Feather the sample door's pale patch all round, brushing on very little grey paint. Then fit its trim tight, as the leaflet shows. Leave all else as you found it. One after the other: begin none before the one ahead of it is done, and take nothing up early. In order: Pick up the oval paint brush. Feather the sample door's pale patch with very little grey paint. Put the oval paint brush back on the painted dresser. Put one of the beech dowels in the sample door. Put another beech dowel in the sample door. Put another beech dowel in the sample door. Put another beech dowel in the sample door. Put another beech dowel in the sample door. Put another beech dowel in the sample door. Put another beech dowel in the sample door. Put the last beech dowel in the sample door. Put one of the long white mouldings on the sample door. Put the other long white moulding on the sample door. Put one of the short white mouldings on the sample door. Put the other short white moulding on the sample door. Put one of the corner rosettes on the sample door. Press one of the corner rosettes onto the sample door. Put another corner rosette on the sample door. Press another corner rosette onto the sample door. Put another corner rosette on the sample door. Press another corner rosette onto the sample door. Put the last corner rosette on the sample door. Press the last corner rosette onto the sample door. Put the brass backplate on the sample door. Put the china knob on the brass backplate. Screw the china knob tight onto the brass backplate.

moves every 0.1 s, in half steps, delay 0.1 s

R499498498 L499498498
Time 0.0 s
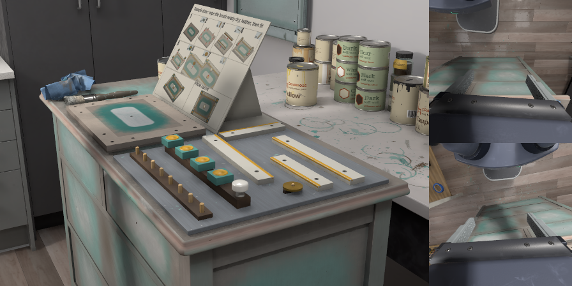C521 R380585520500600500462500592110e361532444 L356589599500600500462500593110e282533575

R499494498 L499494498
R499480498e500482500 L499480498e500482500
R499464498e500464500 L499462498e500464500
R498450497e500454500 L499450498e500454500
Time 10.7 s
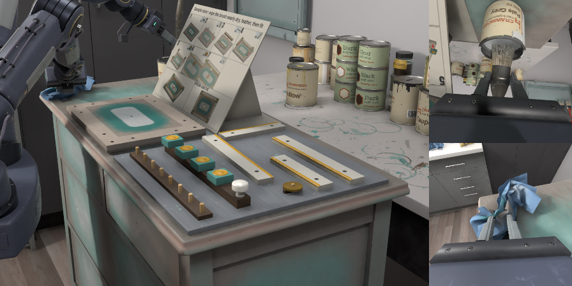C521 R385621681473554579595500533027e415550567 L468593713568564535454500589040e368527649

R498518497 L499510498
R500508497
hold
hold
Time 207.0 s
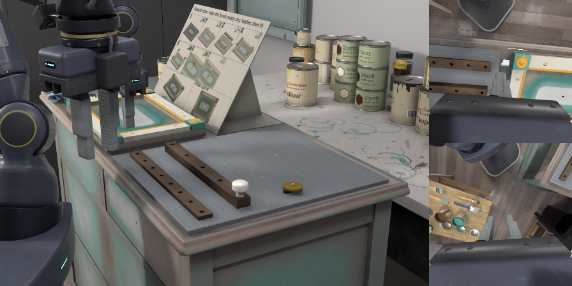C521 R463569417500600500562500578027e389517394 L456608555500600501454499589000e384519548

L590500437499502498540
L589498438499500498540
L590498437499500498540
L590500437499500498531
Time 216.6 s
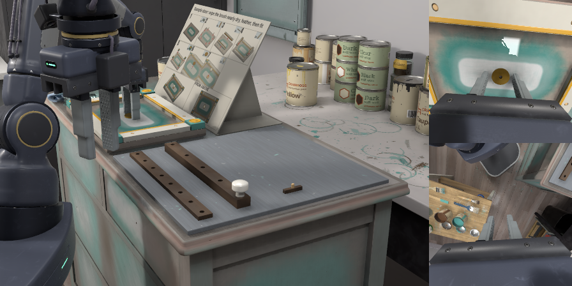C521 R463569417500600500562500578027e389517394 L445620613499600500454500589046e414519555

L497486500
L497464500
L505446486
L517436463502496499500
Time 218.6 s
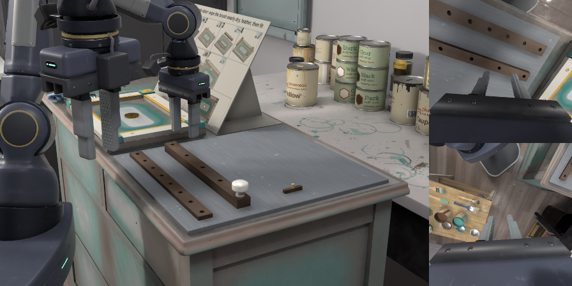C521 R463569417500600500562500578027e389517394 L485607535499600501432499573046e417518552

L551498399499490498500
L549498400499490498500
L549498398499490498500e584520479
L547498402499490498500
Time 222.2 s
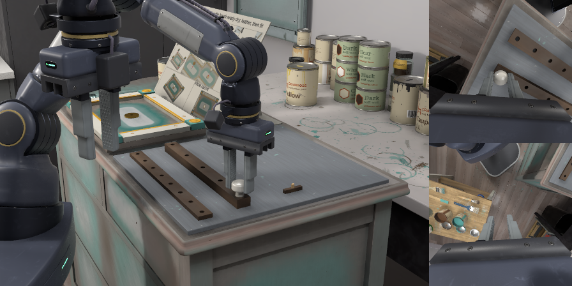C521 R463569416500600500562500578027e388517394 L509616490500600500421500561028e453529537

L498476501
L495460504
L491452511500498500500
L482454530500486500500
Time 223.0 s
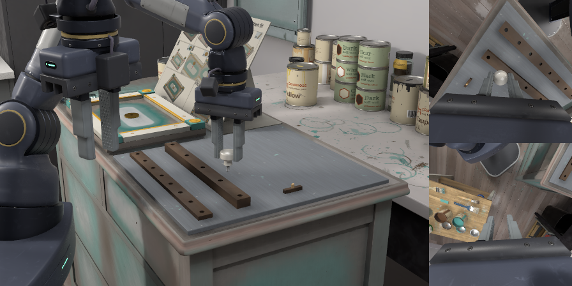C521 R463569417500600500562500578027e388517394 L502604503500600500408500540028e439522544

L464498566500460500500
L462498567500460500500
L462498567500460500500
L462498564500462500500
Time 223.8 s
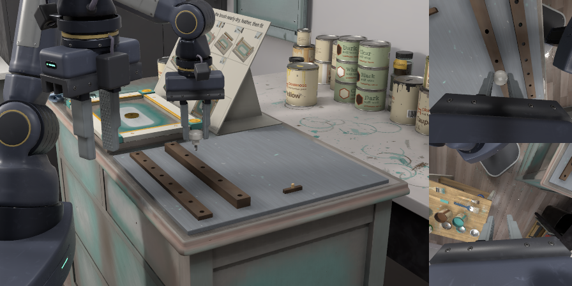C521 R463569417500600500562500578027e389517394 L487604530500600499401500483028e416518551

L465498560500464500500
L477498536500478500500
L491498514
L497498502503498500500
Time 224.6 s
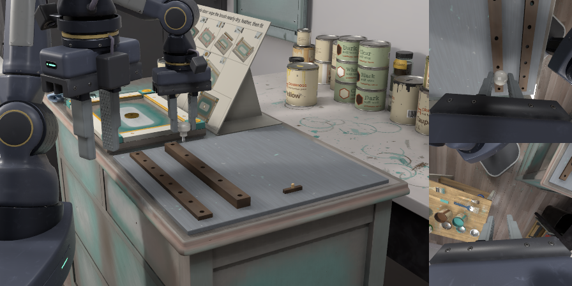C521 R463569416500600500562500578027e389517394 L481604541500600500408500462028e408517551

L461498565499462498500
L461498565500462500500
L461498565500460500500
L461498565500460500500
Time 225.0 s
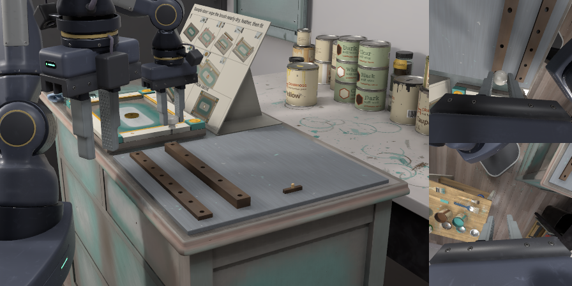C521 R463569417500600500562500578027e389517394 L473604554500600499422500437028e400517550

L461498565500460500500
L462498567501460502500
L462498564501462502500
L462498564500462500500
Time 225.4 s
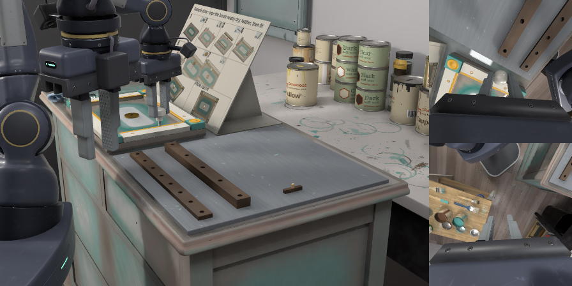C521 R463569417500600500562500578027e389517394 L465604568500600499443500418028e395517548

L462500567502460499500
L464500566503460500500
L462498567501460502500
L462498564500460500500
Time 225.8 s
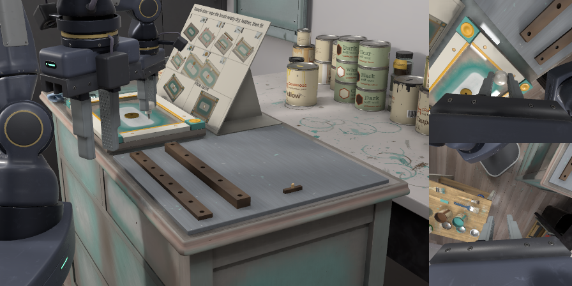C521 R463569417500600500562500578027e389517394 L458604582500600500470500405028e394516546

L462498564500460500500
L462498564500460500500
L462500564500462500500
L462500564503462500500
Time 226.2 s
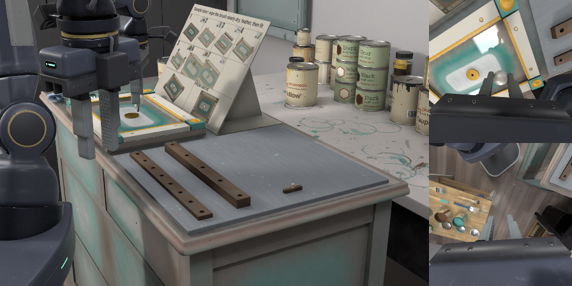C521 R463569417500600500562500578027e389517394 L450604596500600499499499400028e397516546

L462500567503460500500
L464502563500460500500
L469510552500462500500
L475516540501466502500
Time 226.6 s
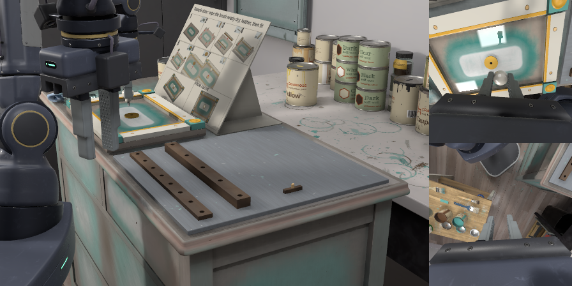C521 R463569417500600500562500578027e389517394 L443605609500600499527499404028e404516548

L486520522503478500500
L493518507
L497512500
hold
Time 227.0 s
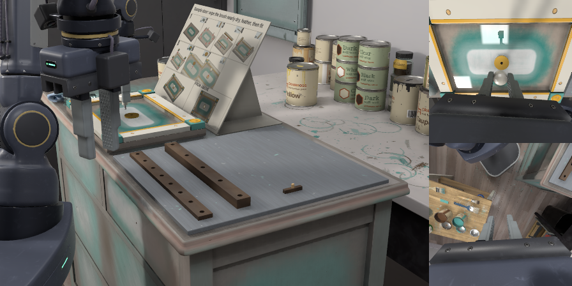C521 R463569417500600500562500578027e389517394 L441609612500600501537501407028e407517550

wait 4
L500498497
hold
hold
hold
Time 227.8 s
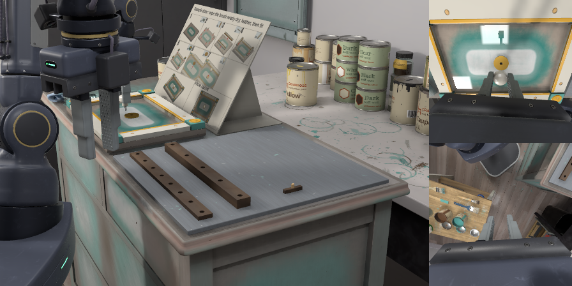C521 R463569417500600500562500578027e389517394 L441609612500600501537501407028e407517550

L511506505499500498500
L523512508
L517514507
L507512503
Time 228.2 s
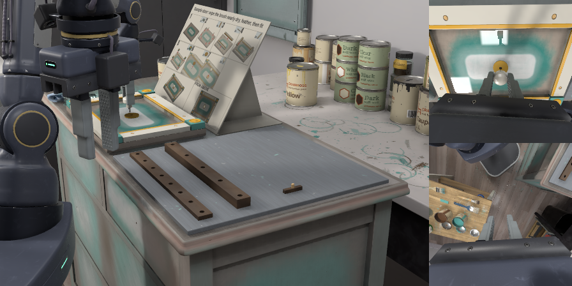C521 R463569417500600500562500578027e389517394 L445611613500600500536500407028e410518552

L497510500
L496510498
L499508498
L499508498
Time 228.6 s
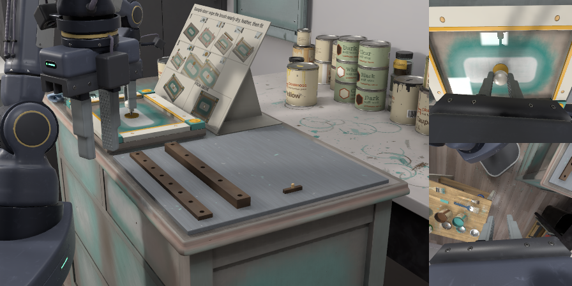C521 R463569417500600500562500578027e389517394 L445614613500600500537500407028e411518553

L499508498
L496508498
hold
hold
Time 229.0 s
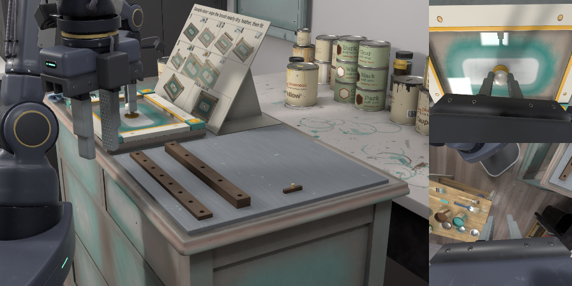C521 R463569417500600500562500578027e389517394 L445615613500600500537500407028e412518553

L499502498498544501500
L499502498498586501500
L498502497500606500500
L498502497498604501500
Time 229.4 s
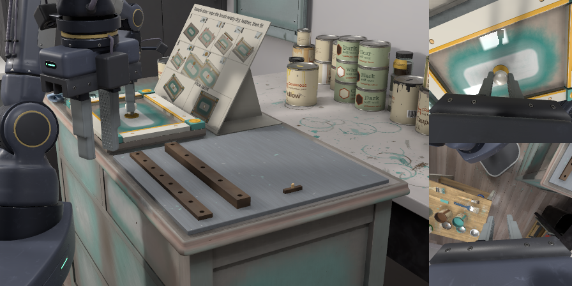C521 R463569417500600500562500578027e389517394 L445615613500600500489500401028e412518553

L498502497498608501500
L498502497498608501500
L498502497498606501500
L498502497498606501500
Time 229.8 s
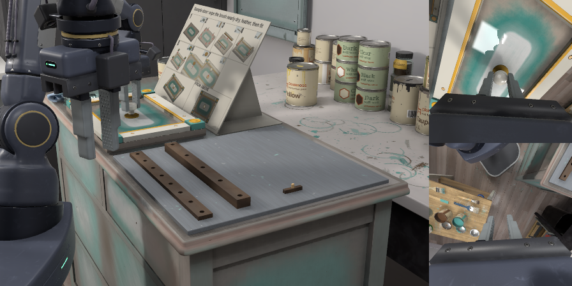C521 R463569417500600500562500578027e389517394 L445615613500600500423500436028e412518553

L498502497498608501500
L498502497498610501500
L498502497501608502500
L496502498501606502500
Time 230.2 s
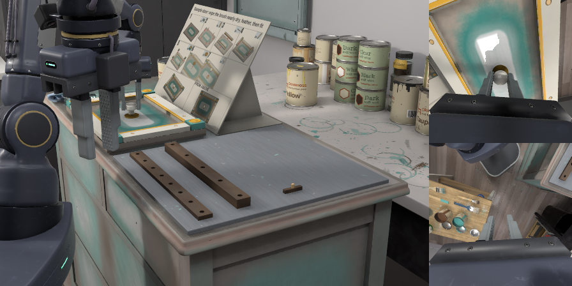C521 R463569417500600500562500578027e389517394 L445615613500600500400500508028e412518553

L496502498500608503500
L496502498500608503500
L496502498501608502500
L496502498501608502500
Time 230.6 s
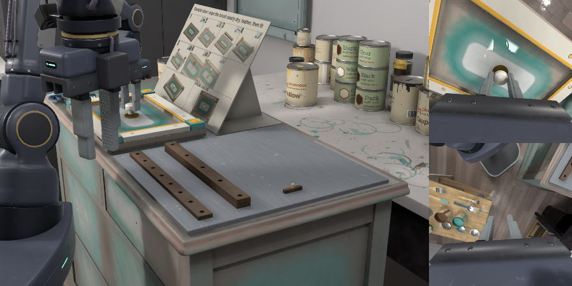C521 R463569417500600500562500578027e389517394 L445615613501600500434500575028e412518553

L496500498501606502500
L496500498501606502500
L496500498501606502500
L496500498501608502500
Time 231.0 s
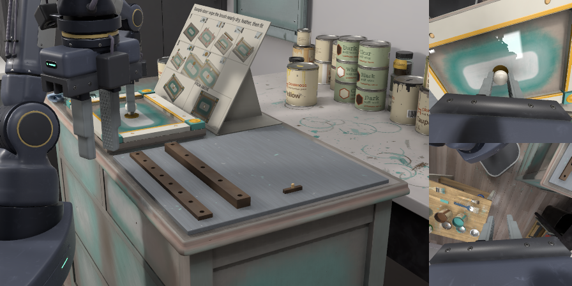C521 R463569417500600500562500578027e389517394 L445615613501600500506500600028e412518553

L497500500503604500500
L497500500503604500500
L497500500503606500500
L497500500503600500500
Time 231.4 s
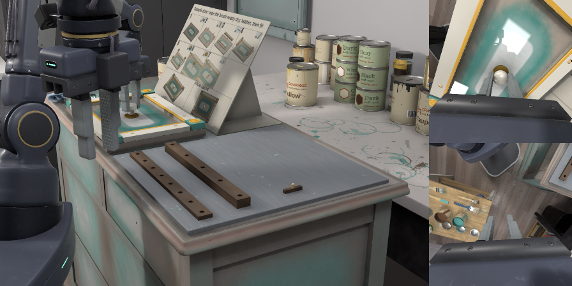C521 R463569417500600500562500578027e389517394 L445615613500600500574500567028e412518553

L497500500502562499500
L497500500502524499500
hold
L497500500502500499500
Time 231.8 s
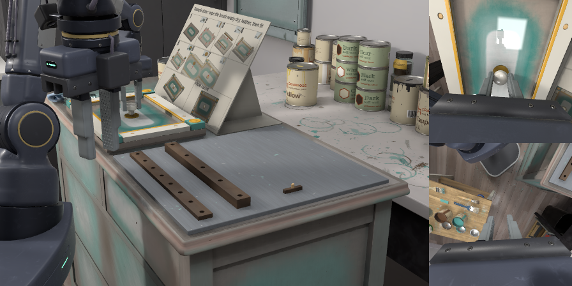C521 R463569417500600500562500578027e389517394 L445615613500600500590500544028e412518553

L497500500502500499515
L497500500502500499509
hold
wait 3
L499498498502492499500
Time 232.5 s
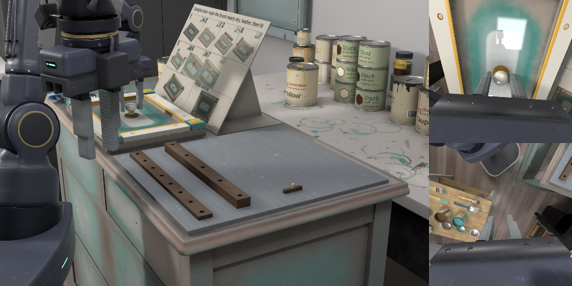C521 R463569417500600500562500578027e389517394 L444615613500600500590500544037e412518553

L499498498500454500500
L499498498500412500500
L500498500500392500500
L499500498500390500500
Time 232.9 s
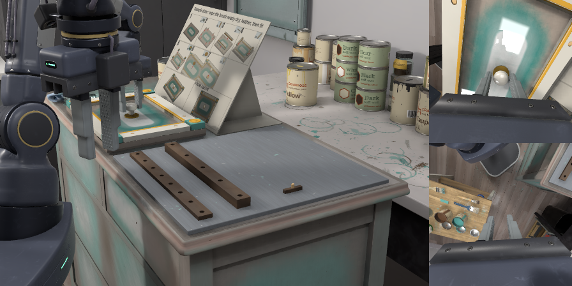C521 R463569417500600500562500578027e389517394 L445615613500600500563499577037e412518553

L497500500500388500500
L497498500500388500500
L497498500502388499500
L499498498500386500500
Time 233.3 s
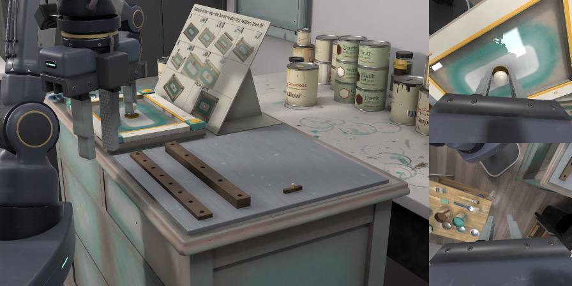C521 R463569417500600500562500578027e389517394 L445615613500600500487499599037e412518553

L499498498500388500500
L499498498500386500500
L497500500500388500500
L499500498499386498500
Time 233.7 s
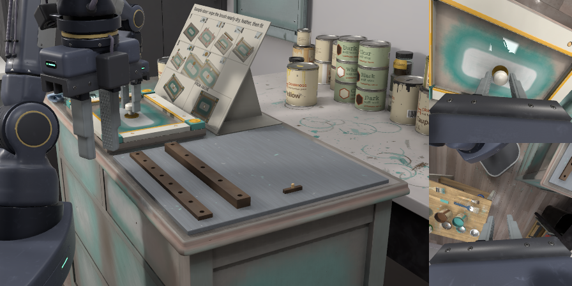C521 R463569417500600500562500578027e389517394 L445615613499600500419499558037e412518553

L499500498502386499500
L498498497500386500500
L499498498500388500500
L497498500500388500500
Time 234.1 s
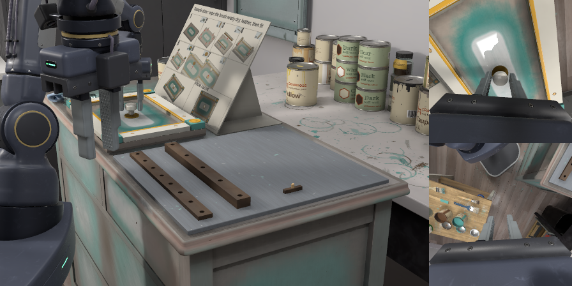C521 R463569417500600500562500578027e389517394 L445615613499600500402499480037e413518553

L499500498502388499500
L499498498502386499500
L499498498499388498500
L497498500499388498500
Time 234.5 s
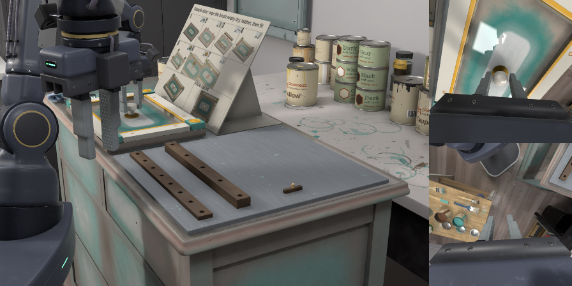C521 R463569417500600500562500578027e389517394 L445615613500600500449500414037e413518553

L497500500500388500500
L499498498500396500500
L499498498500434500500
L499498498500476500500
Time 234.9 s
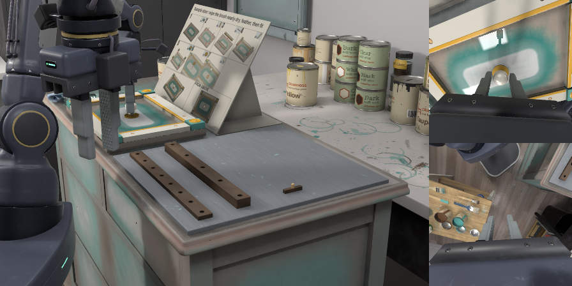C521 R463569417500600500562500578027e389517394 L445615613500600499522499402037e413518553

hold
L497500500500500500463
hold
hold
L499498498
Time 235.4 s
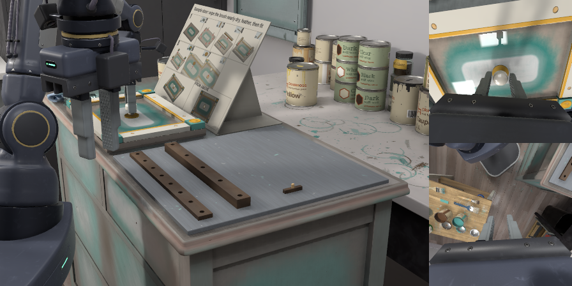C521 R463569417500600500562500578027e389517394 L445616613500600499527499404037e413518553

hold
hold
L499498498502508499500
L499498498502546499500
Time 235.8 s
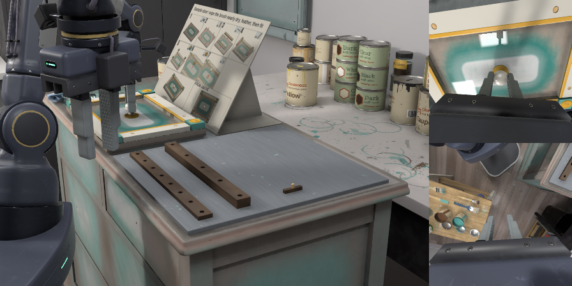C521 R463569417500600500562500578027e389517394 L445616613500600499524499403028e413518553

L499498498500586500500
L499498498500608500500
L499498498500610500500
L499498498500612500500
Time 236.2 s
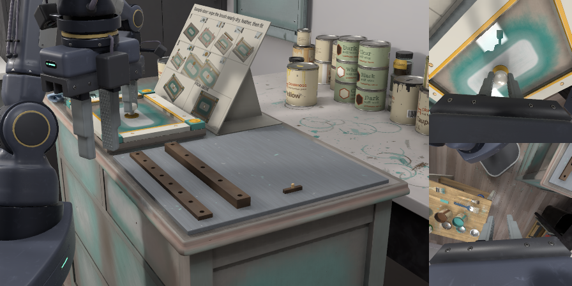C521 R463569417500600500562500578027e389517394 L445616613500600499456499410027e413518553

L498498497500614500500
L498498497500612500500
L498498497500614500500
L498498497500612500500
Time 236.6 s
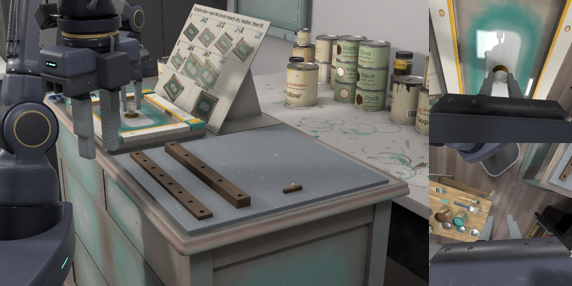C521 R463569417500600500562500578027e389517394 L445616613499600500404499472027e413518553

L498498497500612500500
L498498497500612500500
L498498497500612500500
L498498497500612500500
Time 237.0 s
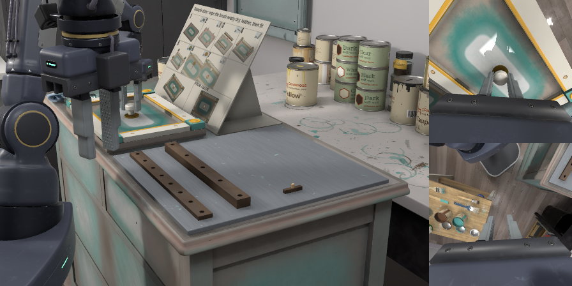C521 R463569417500600500562500578027e389517394 L445616613499600500414499550027e412518553

L496496498500614500500
L496496498500612500500
L496496498500614500500
L496496498500614500500
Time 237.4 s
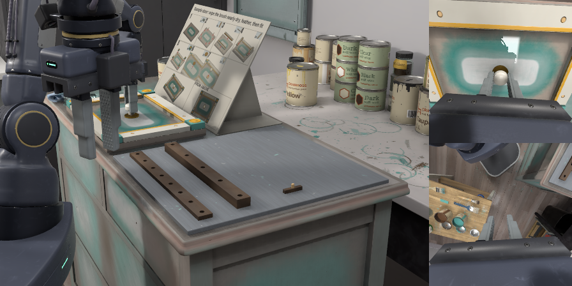C521 R463569417500600500562500578027e389517394 L445616613500600501478499598027e412518553

L496496498500614500500
L496496498500612500500
L496496498500610500500
L496496498500612500500
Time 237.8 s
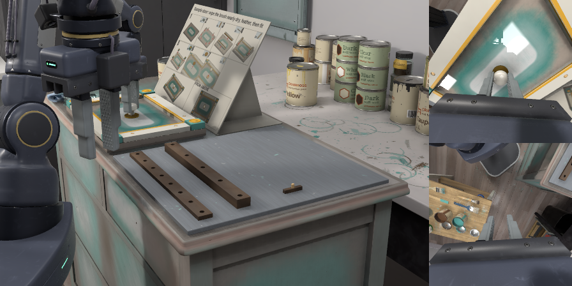C521 R463569417500600500562500578027e389517394 L445616613501600500556499583027e412518553

L497496500500606500500
L497496500500568500500
hold
hold
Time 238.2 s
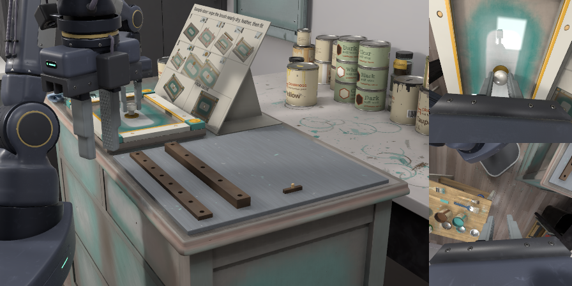C521 R463569417500600500562500578027e389517394 L445616613501600500590499544027e412518553

hold
L497496500501500502515
L497496500501500502510
L497496500500500500500
hold
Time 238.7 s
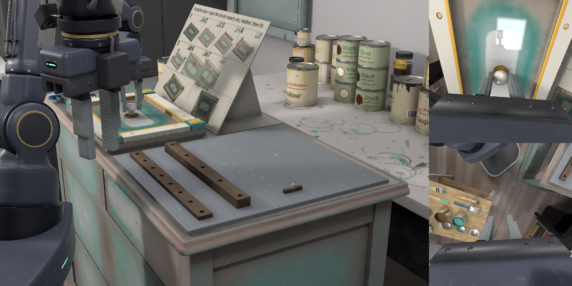C521 R463569417500600500562500578027e389517394 L445615613500600501590499544042e412518553

L499500498500476500500
L499500498500432500500
L499500498500400500500
L497498500500390500500
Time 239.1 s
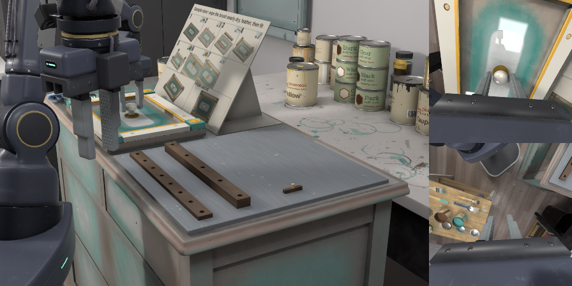C521 R463569417500600500562500578027e389517394 L445615613500600500571499570037e412518553

L497498500500388500500
L497498500500384500500
L499498498500388500500
L499498498500388500500
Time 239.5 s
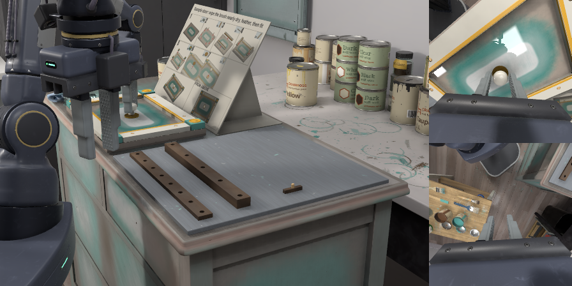C521 R463569417500600500562500578027e389517394 L445615613500600501498499600037e412518553

L498500497500386500500
L496500498500386500500
L497498500500388500500
L499498498502388499500
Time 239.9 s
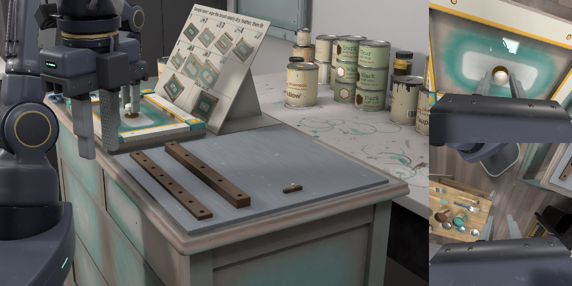C521 R463569417500600500562500578027e389517394 L444615613499600500424499566037e412518553

L499498498502388499500
L499498498500386500500
L499498498499390498500
L499500498499388498500
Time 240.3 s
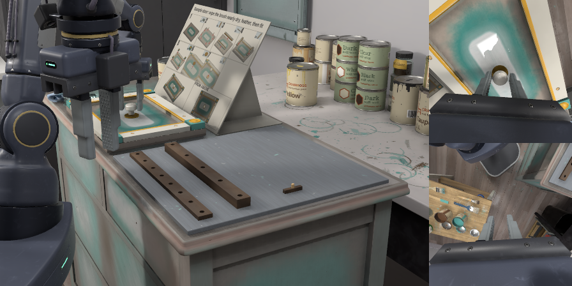C521 R463569417500600500562500578027e389517394 L445615613499600500400499490037e413518553

L497500500500386500500
L499498498500386500500
L499498498502388499500
L498498497502390499500
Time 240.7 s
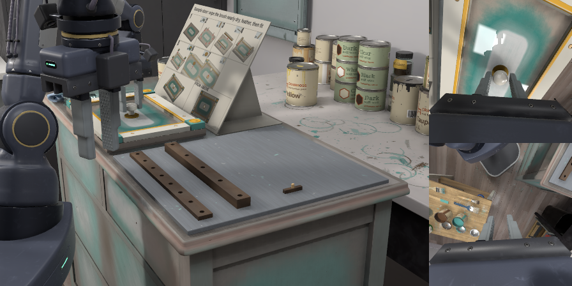C521 R463569417500600500562500578027e389517394 L445615613500600499440499420037e413518553

L497498500500390500500
L497498500500388500500
L499500498500414500500
L499500498500456500500
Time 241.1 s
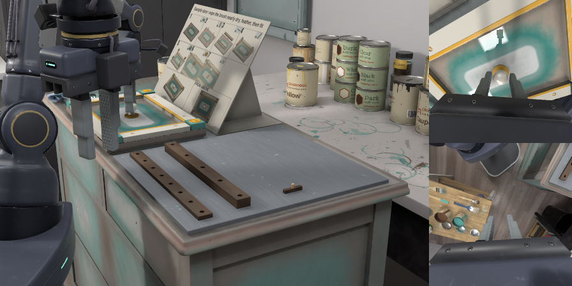C521 R463569417500600500562500578027e389517394 L445615613500600499516499401037e413518553

hold
hold
L497498500500500500463
hold
hold
